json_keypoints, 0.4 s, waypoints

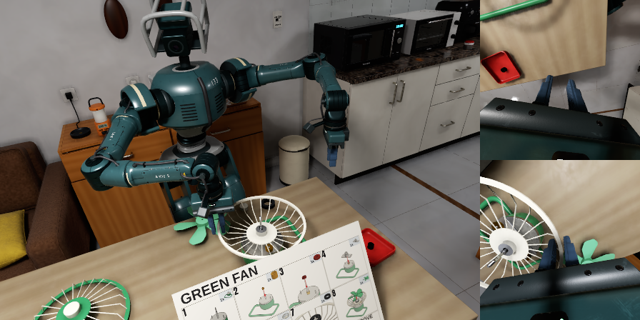R 509 -208 136, 2 2 -100, -51 -86 -3, 16. L 542 229 195, 0 1 -100, -77 63 0, 28. Base. Camera 1110 -497 759, -72 46 -52, 58 81 -9
{"right": {"points": [506.1, -210.1, 255.6, 518.0, -192.3, 136.2, 499.8, -223.0, 135.2]}, "left": {"points": [542.6, 228.3, 315.1, 523.8, 244.2, 195.2, 561.1, 213.6, 195.0]}, "base": [0.0, 0.0, 0.000]}

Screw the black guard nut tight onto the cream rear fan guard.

{"right": {"points": [506.3, -210.1, 271.6, 519.2, -190.4, 152.2, 498.8, -224.9, 151.1]}, "left": {"points": [542.7, 228.3, 315.1, 523.8, 244.2, 195.2, 561.1, 213.6, 195.0]}, "base": [-0.1, 0.1, 0.000]}
